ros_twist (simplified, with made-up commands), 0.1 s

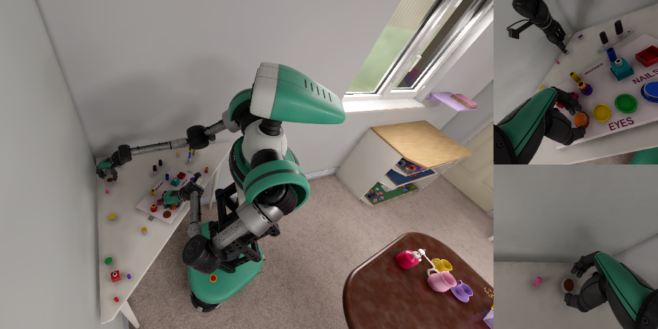R 643 -235 35, 0 1 -100, 94 -35 0, 40, tips 15 20 125, 24 75 126, 7 75 125, -10 41 66, -22 39 59. L 329 -67 35, -1 -1 -100, -94 35 1, 30, tips 14 -25 125, 24 -69 126, 6 -70 125, -10 -40 64, -21 -39 58. Base. Camera 292 571 1019, -28 -66 -70, -96 16 23

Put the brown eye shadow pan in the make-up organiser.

right_twist: {linear: {x: 0.000, y: 0.000, z: 0.000}, angular: {x: 0.00, y: 0.00, z: 0.00}}
right_gripper: {position: 0.040}
right_thumb: {thumb_x: 0.000, thumb_y: 0.000, thumb_z: 0.000}
right_index: {index_x: 0.000, index_y: 0.000, index_z: 0.000}
right_middle: {middle_x: 0.000, middle_y: 0.000, middle_z: 0.000}
right_ring: {ring_x: 0.000, ring_y: 0.000, ring_z: 0.000}
right_little: {little_x: 0.000, little_y: 0.000, little_z: 0.000}
left_twist: {linear: {x: 0.043, y: 0.045, z: 0.077}, angular: {x: 0.00, y: -0.05, z: 0.35}}
left_gripper: {position: 0.041}
left_thumb: {thumb_x: 0.000, thumb_y: 0.000, thumb_z: 0.000}
left_index: {index_x: 0.000, index_y: 0.000, index_z: 0.000}
left_middle: {middle_x: 0.000, middle_y: 0.000, middle_z: 0.000}
left_ring: {ring_x: 0.000, ring_y: 0.000, ring_z: 0.000}
left_little: {little_x: -0.004, little_y: 0.000, little_z: 0.011}
cmd_vel: {linear: {x: 0.000, y: 0.000}, angular: {z: 0.00}}
